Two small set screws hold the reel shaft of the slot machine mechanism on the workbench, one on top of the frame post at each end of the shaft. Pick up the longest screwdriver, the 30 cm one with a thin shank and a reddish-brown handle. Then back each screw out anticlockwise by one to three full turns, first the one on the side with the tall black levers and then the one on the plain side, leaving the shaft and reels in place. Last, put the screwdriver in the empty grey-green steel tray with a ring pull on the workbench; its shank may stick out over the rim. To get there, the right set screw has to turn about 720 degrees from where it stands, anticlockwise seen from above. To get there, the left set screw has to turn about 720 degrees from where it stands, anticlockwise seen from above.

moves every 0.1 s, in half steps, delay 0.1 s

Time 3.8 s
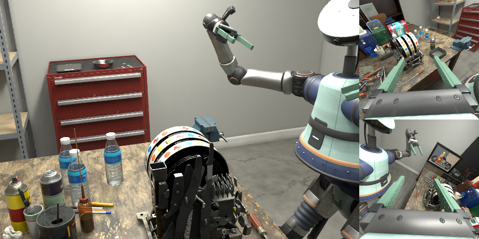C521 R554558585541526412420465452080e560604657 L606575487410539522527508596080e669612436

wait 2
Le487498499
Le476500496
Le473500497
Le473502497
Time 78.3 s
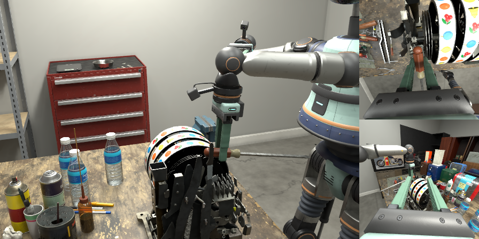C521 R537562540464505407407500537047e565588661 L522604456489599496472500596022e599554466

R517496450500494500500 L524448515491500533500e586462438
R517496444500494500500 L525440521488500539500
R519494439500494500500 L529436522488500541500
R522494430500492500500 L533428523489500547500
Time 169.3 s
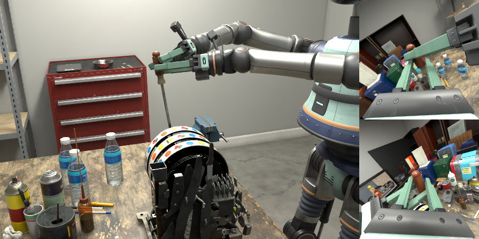C521 R480556504443507418433554551032e554551612 L480559502401511509512542590031e601554462

hold
hold
hold
R504512493497486492500 L498508493494486500500
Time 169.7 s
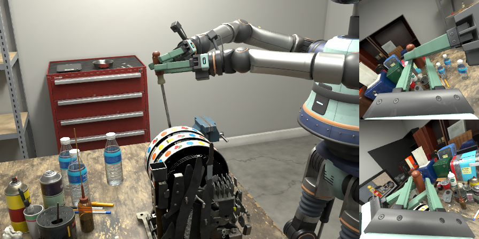C521 R480556504443506418433554551032e554550612 L480559503401511509512542590031e601554462

R507512493495472490500e497514494 L497508492492472500500
R505510494494466492500 L497506492490466499500
R507510493494464492500 L498506490490466499500
R510510490496468493500 L501506487492470500500e480492533
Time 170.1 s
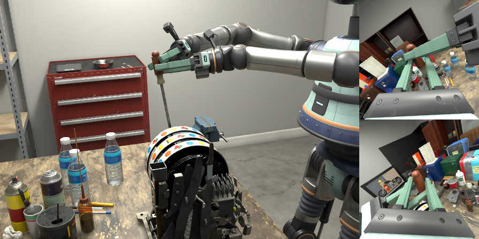C521 R480556504458505409426556537033e554552611 L480560503401512491497544590031e598554467

R510508490496476493500 L501506487493476502500e484490529
R508508491496478493500 L501506487492480500500e487492526
R507510493496478493500 L500506489493480499500
R507508493494480495500 L500506489493480499500
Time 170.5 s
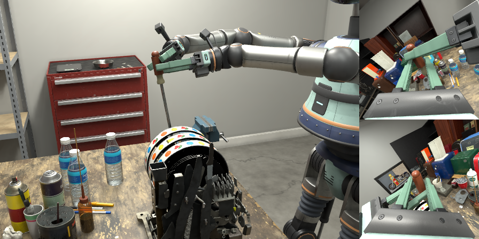C521 R480556504473504404421556524033e554556604 L480559502403511476484546587032e595553473

R511510494494482495500e517544417 L501506487493480499500
R513510495497486494500e519538433 L501506490493484499500
Re511518471
hold
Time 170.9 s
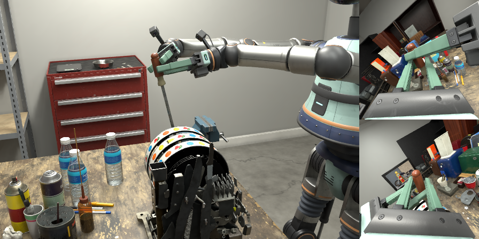C521 R480557503482502402420558516031e557564590 L480561502407511465475548584030e592552478

R510500498
hold
R507502496498496496511 L495500490
Re503504497
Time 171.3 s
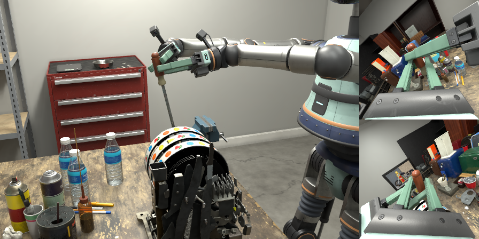C521 R481557503482502402420558516031e557564590 L481560502407511465474548584030e592552478

hold
hold
R503504500
R502504510e486478539
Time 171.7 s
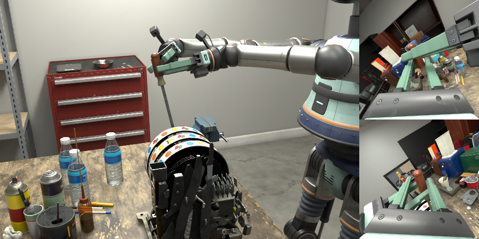C521 R481556503483502401420559515042e557564589 L480561502407511465474548584030e592552478

R503502523e477460574
R505500541e476458590
R510498556e484456598
R512504563504502501500e491456596
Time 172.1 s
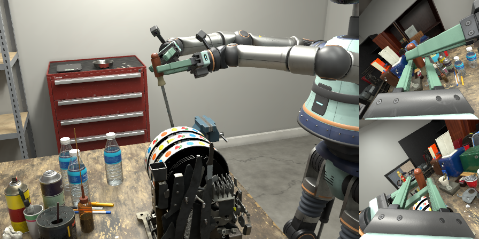C521 R482556509484502401421559514042e554558601 L480561502407511465474547584030e592553478

R507522554509504505500e501470575
R502544535516508509500
R496568524523512511500
R489582514526514513500
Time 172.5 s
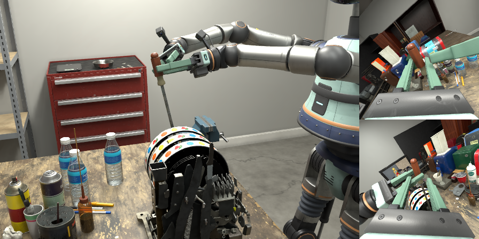C521 R483563519478509403419554523042e553551618 L480560501407511465474547584030e592553478

R482592502526514513500
R476596494526516513500
R474596489526516513500
R474594489526516513500
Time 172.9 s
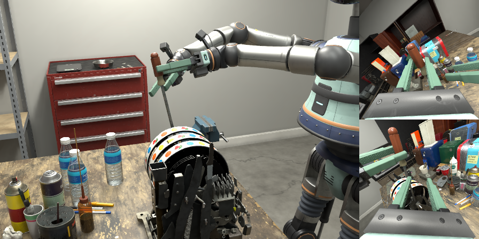C521 R479583520466525409418539542042e553552619 L480560501407511465474547584030e592552478

R474594489526516513500
R473592494526516513500
R474594492527516512500
R474594492527516512500
